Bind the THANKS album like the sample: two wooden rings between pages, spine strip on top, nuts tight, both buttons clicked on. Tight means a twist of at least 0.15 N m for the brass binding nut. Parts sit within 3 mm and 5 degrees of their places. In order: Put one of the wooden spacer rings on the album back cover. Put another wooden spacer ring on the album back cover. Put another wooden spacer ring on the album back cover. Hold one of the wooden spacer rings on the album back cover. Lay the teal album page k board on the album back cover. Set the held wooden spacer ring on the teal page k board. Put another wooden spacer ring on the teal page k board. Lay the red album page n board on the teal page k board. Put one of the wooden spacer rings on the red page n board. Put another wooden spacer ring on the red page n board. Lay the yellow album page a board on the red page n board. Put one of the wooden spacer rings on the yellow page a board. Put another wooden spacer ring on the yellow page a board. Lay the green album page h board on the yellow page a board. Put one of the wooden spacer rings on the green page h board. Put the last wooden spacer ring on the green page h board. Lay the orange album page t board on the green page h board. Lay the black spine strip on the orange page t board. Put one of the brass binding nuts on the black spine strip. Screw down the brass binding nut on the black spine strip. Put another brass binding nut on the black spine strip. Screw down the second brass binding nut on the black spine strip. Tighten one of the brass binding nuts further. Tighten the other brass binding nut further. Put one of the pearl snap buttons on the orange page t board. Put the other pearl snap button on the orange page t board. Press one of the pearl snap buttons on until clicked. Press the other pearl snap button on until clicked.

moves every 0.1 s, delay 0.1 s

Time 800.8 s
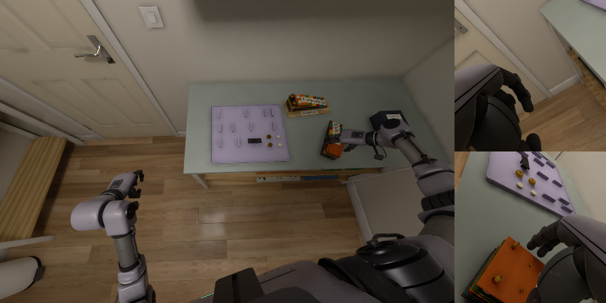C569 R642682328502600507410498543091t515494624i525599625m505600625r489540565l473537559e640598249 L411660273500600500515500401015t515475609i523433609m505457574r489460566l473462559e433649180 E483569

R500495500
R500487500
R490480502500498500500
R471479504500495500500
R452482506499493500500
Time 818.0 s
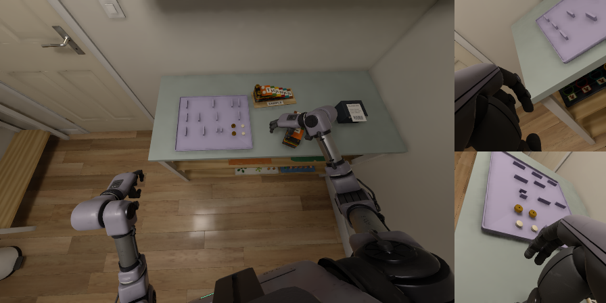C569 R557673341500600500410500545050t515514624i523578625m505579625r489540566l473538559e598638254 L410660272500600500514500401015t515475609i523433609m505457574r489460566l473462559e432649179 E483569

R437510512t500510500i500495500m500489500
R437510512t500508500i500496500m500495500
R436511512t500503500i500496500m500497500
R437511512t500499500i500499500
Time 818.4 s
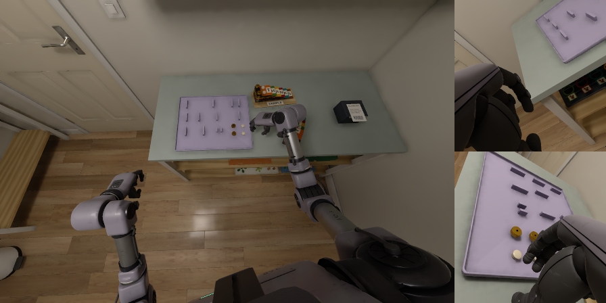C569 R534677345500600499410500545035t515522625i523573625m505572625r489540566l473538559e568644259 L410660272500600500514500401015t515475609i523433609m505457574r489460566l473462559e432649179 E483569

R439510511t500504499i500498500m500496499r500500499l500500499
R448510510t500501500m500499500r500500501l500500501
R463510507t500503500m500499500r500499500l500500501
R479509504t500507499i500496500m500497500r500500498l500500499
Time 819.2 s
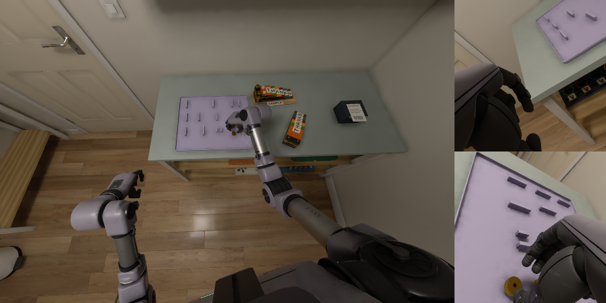C569 R510683350500600500410500544032t515524624i523570625m505570625r489540566l473538559e545641263 L410660272500600500514500401015t515475609i523433609m505457574r489460566l473462559e432649179 E483569

hold
hold
R499511500
R499522500
R499524499
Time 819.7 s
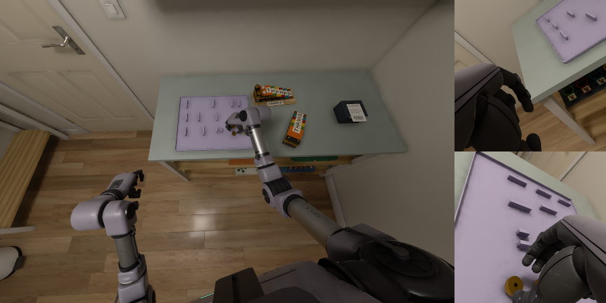C569 R510687350500600500410500545032t515524624i523570625m505571625r489540566l473538560e545641263 L410660272500600500514500401015t515475609i523433609m505457574r489460566l473462559e432649179 E483569

R500516499
R500508500
hold
hold
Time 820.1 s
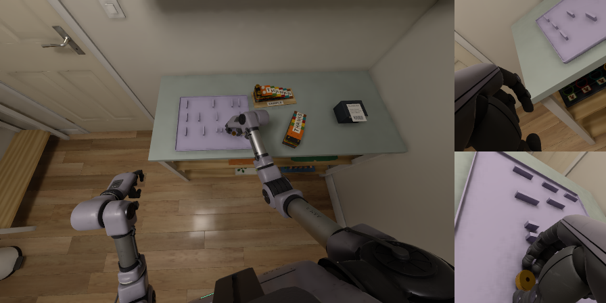C569 R510691350500600500410500545032t515524624i523570625m505571625r489540566l473538560e545641263 L410660272500600500514500401015t515475609i523433609m505457574r489460566l473462559e432649179 E483569

hold
Rt500503500i500497500m500497500
Rt500507500i499494500m500494500
Rt500504500i499491500m500491500
Rt500504500i500496500m500496500
Rt500504500i500496500m500495500
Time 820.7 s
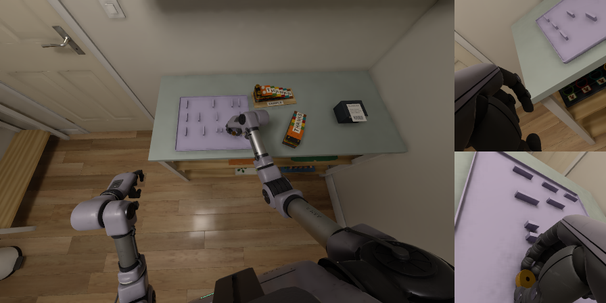C569 R510691350500600500410500545021t515528624i522564625m505564625r489540566l473538560e545641263 L410660272500600500514500401015t515475609i523433609m505457574r489460566l473462559e432649179 E483569

Rt500503499i500499499m500500499
Rt500507498i500496499m500497499r500501498l500500498
Rt501512496i500494498m500496498r500500497
Rm500495498r500500497l500500497
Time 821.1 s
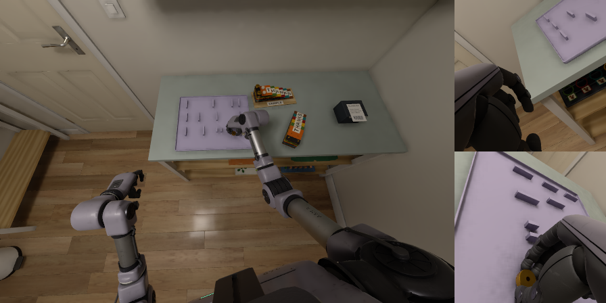C569 R510691350500600500410500545018t515530624i522563625m505563625r489540564l473538558e545641263 L410660272500600500514500401015t515475609i523433609m505457574r489460566l473462559e432649179 E483569

Rt501511497i499493498m500494498r500500497
Rr500500497l500500498
Rr500500497l500500498
Rr500500497l500500498
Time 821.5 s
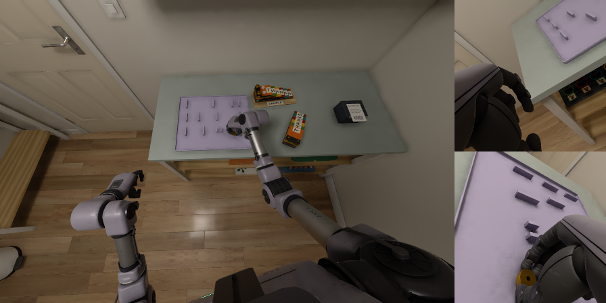C569 R510691350500600500410500545017t515530624i522563625m505562625r489540560l473538555e545641263 L410660272500600500514500401015t515475609i523433609m505457574r489460566l473462559e432649179 E483569

hold
Rr500501497l500501498
hold
hold
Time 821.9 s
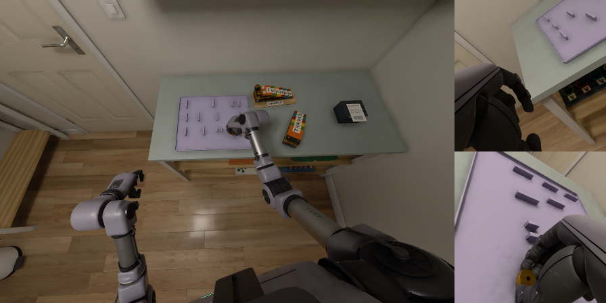C569 R510691350500600500410500545017t515530624i522563625m505562625r488541557l473538553e545641263 L410660272500600500514500401015t515475609i523433609m505457574r489460566l473462559e432649179 E483569

R500494500r500501499l500501498
R502488500
R512482498500497500500
R525480496500494500500
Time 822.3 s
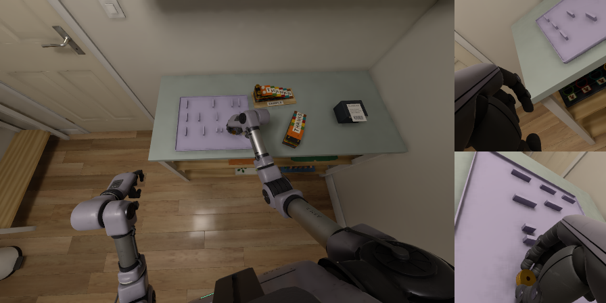C569 R512686349500600500409500542017t515530624i522563625m505562625r488542556l472539551e547641262 L410660272500600500514500401015t515475609i523433609m505457574r489460566l473462559e432649179 E483569

R541481493500489500500
R552484492500486500500
R559485491499484500500
R560485490499484500500
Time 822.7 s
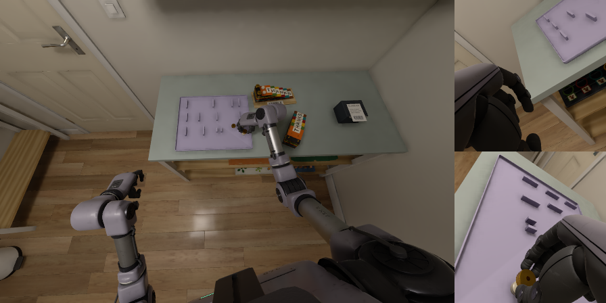C569 R530680346500600500404500527017t515530624i522563625m505562625r488542556l472539551e564642264 L410660272500600500514500401015t515475609i523433609m505457574r489460566l473462559e432649179 E483569

R560485490499484500500
R559486490500484500500
R560486490500484500500
R559486491499485500500
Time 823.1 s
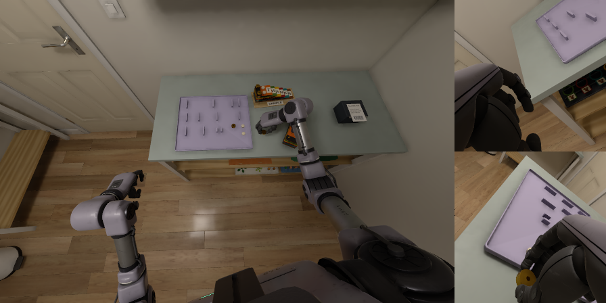C569 R555674342500600501400500504017t515530624i522563625m505562625r488542556l472539551e587637265 L410660272500600500514500401015t515475609i523433609m505457574r489460566l473462559e431649179 E483569

R559485491499485500500
R556486491499485500500
R545489492499488500500
R530493495499492500500
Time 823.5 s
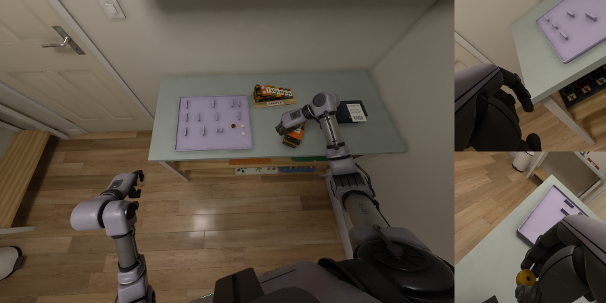C569 R577668338500600500401500484017t515530624i522563625m505562625r488542556l472539551e604627266 L410660272500600500514500401015t515475609i523433609m505457574r489460566l473462559e431649179 E483569

R516496497500495500500
R510497498
R506499499
hold
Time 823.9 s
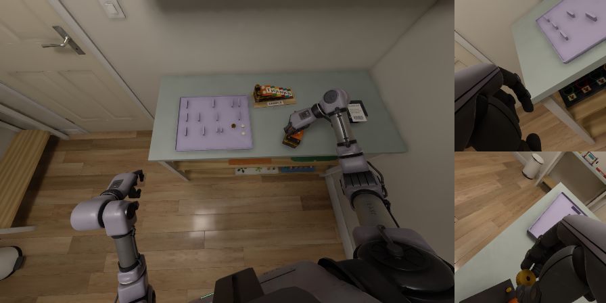C569 R582667337500600500402500480017t515530624i522563625m505562625r488542556l472539551e608625266 L410660272500600500514500401015t515475609i523433609m505457574r489460566l473462559e432649179 E483569

hold
hold
R500510500
R500520499
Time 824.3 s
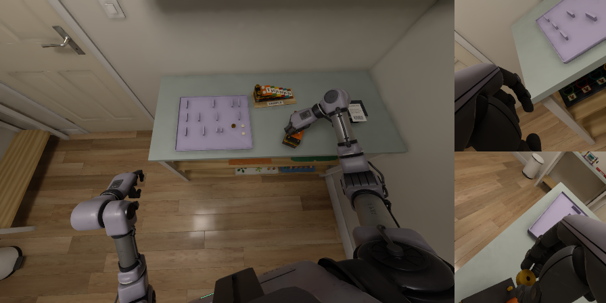C569 R582668337500600500402500480017t515530624i522563625m505562625r488542556l472539551e607625266 L410660272500600500514500401015t515475609i523433609m505457574r489460566l473462559e432649179 E483569

R499522499
R500516499
R500510500
R501508500
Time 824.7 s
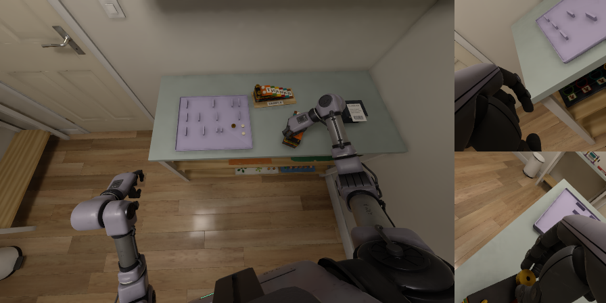C569 R582675337500600500402500480017t515530624i522563625m505562625r488542556l472539551e605627265 L410660272500600500514500401015t515475609i523433609m505457574r489460566l473462559e432649179 E483569

R500505500
hold
hold
R499500500500511500500
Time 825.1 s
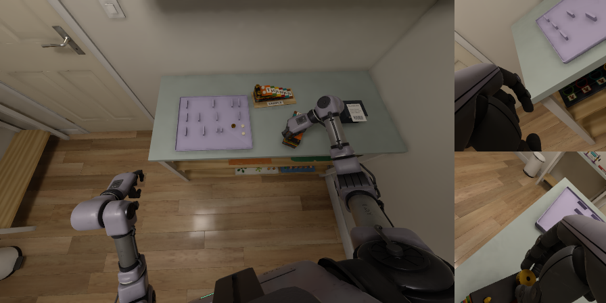C569 R582677337500600500402500481017t515530624i522563625m505562625r488542556l472539551e604628265 L410660272500600500514500401015t515475609i523433609m505457574r489460566l473462559e432649179 E483569

R499499501500524500500
R500500500500541500500
R500500500500552500500t503511497r500501499l500501499
R500500499500560500500
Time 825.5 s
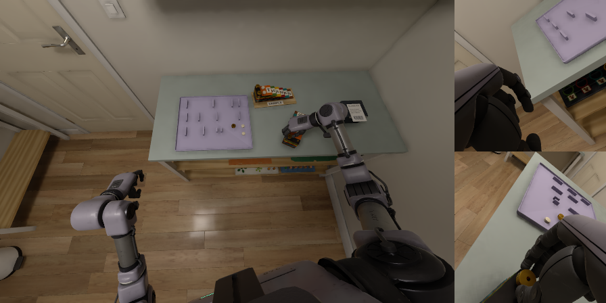C569 R582677337501600499408501540017t515530624i522563625m505562625r488543556l472540551e615627253 L410660272500600500514500401015t515475609i523433609m505457574r489460566l473462559e432649179 E483569

R499500500501560500500
R498500500501561501500
R498500500502561501500
R499500501501560500500
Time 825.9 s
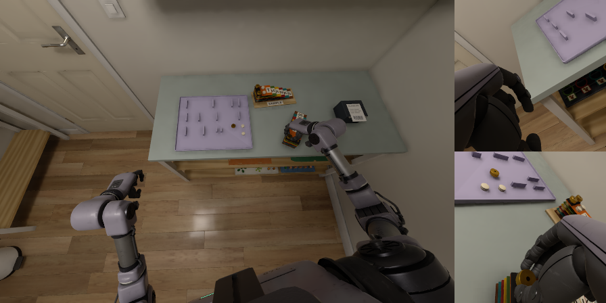C569 R582677337500600499459501591017t516530624i522563625m505562625r488543555l472540550e614633238 L410660272500600500514500401015t515475609i523433609m505457574r489460566l473462559e432649179 E483569

R499500501501562499500
R500499501501561499500
R500500500500562499500
R500500500500562499500t500511497
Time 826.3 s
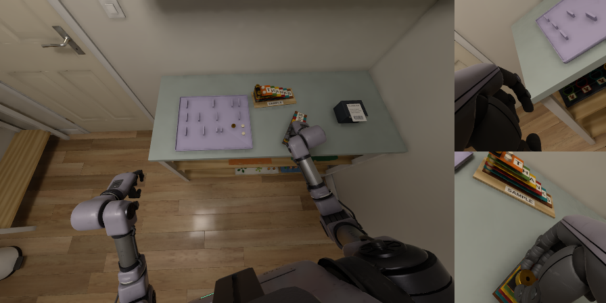C569 R582677337499600500542501591017t516530624i522563625m505562625r488543555l472540550e588648237 L410660272500600500514500401015t515475609i523433609m505457574r489460566l473462559e432649179 E483569

R499499501500560499500
R499499501500554499500
R500499500499546499500
R500499500499528499500
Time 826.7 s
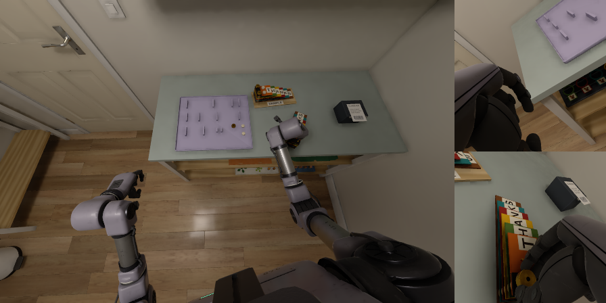C569 R582677338499600500595501532017t515530624i522562625m505562625r488543555l472540550e568648249 L410660272500600500514500401015t515475609i523433609m505457574r489460566l473462559e432649179 E483569

R500499500499511499500
hold
hold
hold
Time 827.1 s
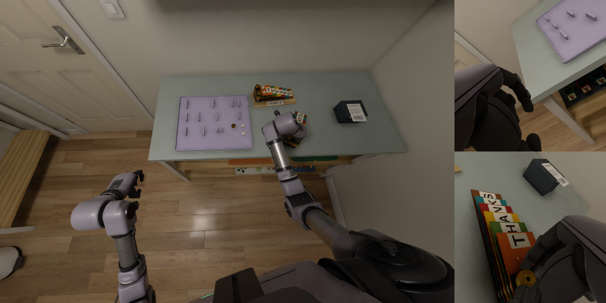C569 R582677338500600500596500529017t515530624i522562625m505562625r488543555l472540550e566648251 L410660272500600500514500401015t515475609i523433609m505457574r489460566l473462559e432649179 E483569

R500500500t501507499i500496499m500497499
R501500499t500501500i500499500m500499500
R501499499500499500500t500499500i500501500m500501500
hold
R500497499500498500500i500501500m500501500
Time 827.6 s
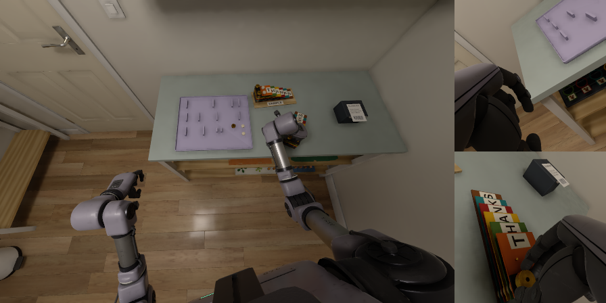C569 R582676337500600500595500530021t515528624i522564625m505563625r488543555l472540550e567648251 L410660272500600500514500401015t515475609i523433609m505457574r489460566l473462559e432649179 E483569

R500496500500495500500t500499500i500501500m500501500
R500494500500484500500t500496500i500504500m500504500
R500494500500472500500t500495500i501505500m500506500r500498504l500498504
R501496499500457500500t500497500r500499505l500499504
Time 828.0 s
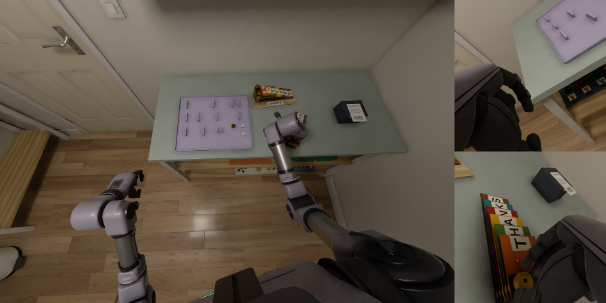C569 R582674337500600500587500549027t515525624i522567625m505567625r488542556l472540551e570649247 L410660272500600500514500401015t515475609i523433609m505457574r489460566l473462559e432649179 E483569

R501498499500447500500r500499505l500499505
R501499499500441500500i500501500r500499506l500499505
R500499500500440501500r500499505
R500500500500441501500r500499504l500499503
